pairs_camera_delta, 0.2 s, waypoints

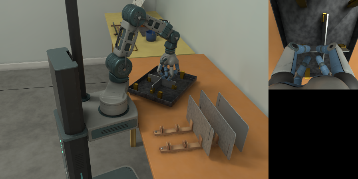R 207 -81 1618, -1 85 53, -20 -52 83, 33, tips 0 -26 157, 25 0 157, 0 25 157, -26 0 157. Base. Camera 850, 1 -86 -51

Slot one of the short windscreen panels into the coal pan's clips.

position x=+12 y=-21 z=-39 rotation rx=+0.0 ry=-0.5 rz=-0.2 grip=-1 thumb thumb_x=+0 thumb_y=+1 thumb_z=+1 index index_x=+0 index_y=+0 index_z=+1 middle middle_x=+0 middle_y=+1 middle_z=+0 ring ring_x=+0 ring_y=+0 ring_z=+0 | base forward=+0 left=+0 turn_left=+0.0
